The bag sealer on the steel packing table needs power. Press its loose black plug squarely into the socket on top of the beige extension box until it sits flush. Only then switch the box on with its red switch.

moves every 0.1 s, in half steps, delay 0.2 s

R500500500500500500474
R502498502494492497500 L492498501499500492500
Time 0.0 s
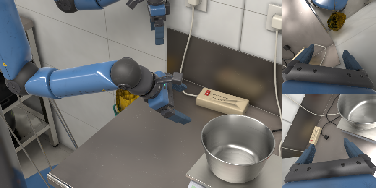C538 R518694477565570529504535407094e407672486 L502696576500600500487500599094e427662589

R505496507485480493500 L480496502498500482500
R509496511475468488500 L468496503496500474500
R511494515467458483500 L462494503495500469500
R511494515466454481500 L460494502493500467500
R513496515464452481500 L460494502493500465500
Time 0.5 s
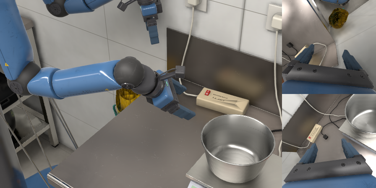C538 R520693479564570532528517406068e409671486 L496695576518598497488505599094e413668591

R515496515464452481500 L462492503495500465500
R515494515464450481500 L462492503495500465500
R515494515464450479500 L461492505495500465500
R513494515464452477500 L459490504495500467500
R513494517464452477500 L459490504493500467500
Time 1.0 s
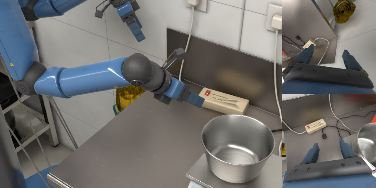C538 R524692483561570537567478429068e414671484 L485693577549587492491514599094e384672596

R513494517464452477500 L459490504493500465500
R515494515464452477500 L464490503495500469500
R515494513466452475500 L470490501496500476500
R515496515466452475500 L482494500497500484500
R515496515466452475500
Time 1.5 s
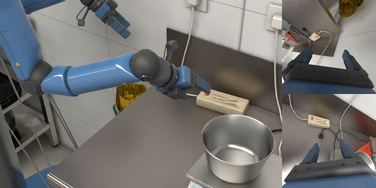C538 R528691488559569541580445478068e419670484 L475690578571569488496521598094e357666602

R517494516466450475500 L500500500500500498500
R515496515466452473500
R515496515466452473500
R513494515466452473500
R513494515466452471500
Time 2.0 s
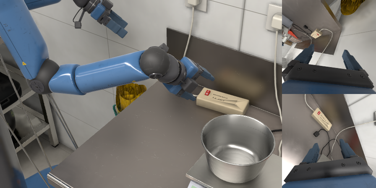C538 R532690492556569545562428533068e424669483 L474690578573567488497522598094e354665603

R513494515469452469500 L500500500
R515494515468452471500
R515496515468454471500
R515494515469454469500
R513494515469452469500
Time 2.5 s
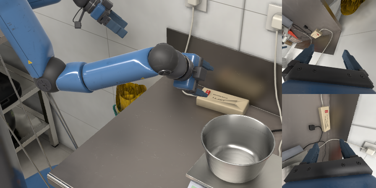C538 R536688496554568549517434573068e428667483 L474690578573567488497522598094e354665603

R513494515469452467500
R515494515469454467500
R515494515469454467500
R513494515469454467500
R513494515471454467500
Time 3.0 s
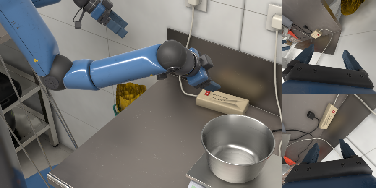C538 R540687501552567553464461585068e433666483 L474690578573567488497522598094e354665603

R513494515473456467500
R513496513475460470500
R509496511480468476500
R505496507487480485500
hold
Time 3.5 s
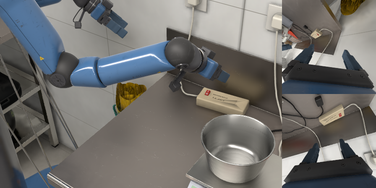C538 R543686504550566556429494570068e436664483 L474690578573567488497522598094e354665603

hold
R500500498500500500500
R500504500 L500504500
R500514500e500514500 L500514500e500514500
R500526500e500530500 L500528500e500530500
R500538500e500540500 L500538500e500540500
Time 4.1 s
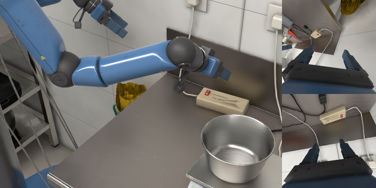C538 R544686505549566556425500566068e438665483 L474691578573567488497522598094e354666603

R500548500e498542500 L500546500e498540500
R500552500e498542500 L500550500e498540500
R500544500e498542500 L500546500e498540500
R500538500e500540500 L500540500e500540500
R498538500e500540500 L498538500e500540500
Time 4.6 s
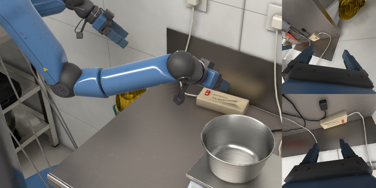C538 R544697505549566556425500566068e437674483 L474702578573567488497522598094e354675603

R498540500e500540500 L500538500e500540500
R500538500e500540500 L500538500e500540500
R500536500e500540500 L500536500e500540500
R500538500e500540500 L500538500e500540500
R500540500e500540500 L500540500e500540500
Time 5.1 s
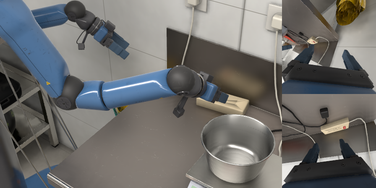C538 R544709505549566556425500566068e437687483 L474714578573567488497522598094e354688603

R500540500e500540500 L500540500e500540500
R500534500e500540500 L500534500e500540500
R500526500e502538500 L500526500e502540498
R500512500e502524500 L500512500e502526498
hold
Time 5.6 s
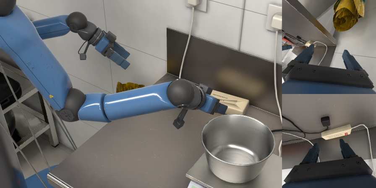C538 R544719505549566556425500566068e437696483 L474724578573567488497522598094e354697603

hold
hold
hold
R504528504
R507554509
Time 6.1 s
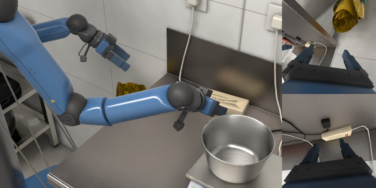C538 R544720505550566556425500566068e438699483 L474725578573567488497522598094e354700603

R509566511
R509568509
R505562507
R502548504
R500532502
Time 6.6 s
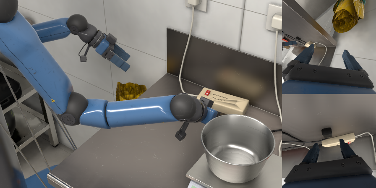C538 R546736507549566556425500566068e438699484 L474725578573567488497522598094e354700603

R500520500
R500510498
hold
R500500500
hold
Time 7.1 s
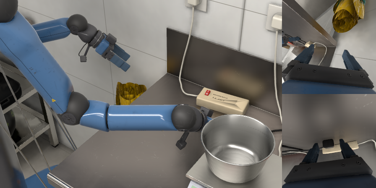C538 R546742507549566556425500566068e438699484 L474725578573567488497522598094e354700603

R500500500500500500460
R500500500500500500460
R500500500500500500460
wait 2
R500498500500500500460
R500498500500500500460
R500500500500500500466
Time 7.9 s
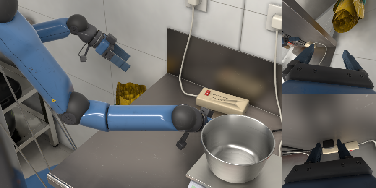C538 R546742507549566556425500566037e438699484 L474725578573567488497522598094e354700603

hold
hold
R500494500
R500470500
R500444502500502500500
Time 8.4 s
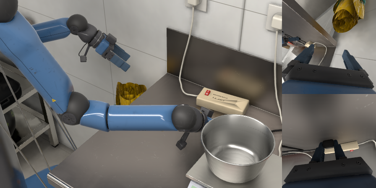C538 R546742507549566556425500566033e438699484 L474725578573567488497522598094e354700603

R503422506500510500500
R507414513500518500500
R512434519500526500500
R516460524500532500500
R516480525500534500500
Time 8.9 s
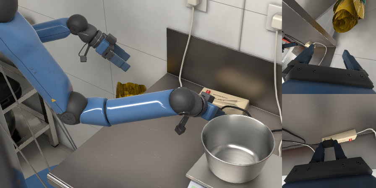C538 R547725509555567551432500573033e437699486 L474725578573567488497522598094e354700603

R516490524500534500500
R516494522500536500500
R514494523500536500500
R512494523500534498500
R512494523500534498500
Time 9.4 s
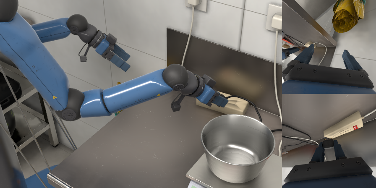C538 R552721515568567530459500591033e435700492 L474725578573567488497522598094e354700603

R514494523500536500500
R514494521500536500500
R512494521500536500500
R510494521500536500500
R512494521500534500500
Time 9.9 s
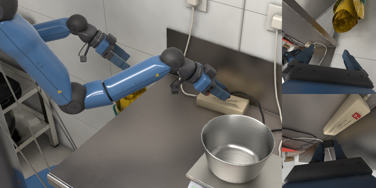C538 R556719521574567506492500600033e437698499 L474725578573567488497522598094e354700603

R510494523500534500500
R510494523500536500500
R510494521500536500500
R510494521500534500500
R508494521500534500500
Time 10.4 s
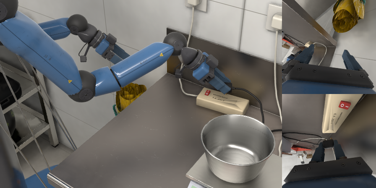C538 R558718527573567484521500598033e443694506 L474725578573567488497522598094e354700603

R506494519500528500500
R503494514500522500500
R501496508500512500500
hold
hold
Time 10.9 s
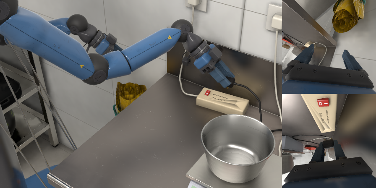C538 R561717532565566464548500588033e452686516 L474725578573567488497522598094e354700603

hold
R513518491
R525536484500502500500
R530544481
R528546482 L500500500
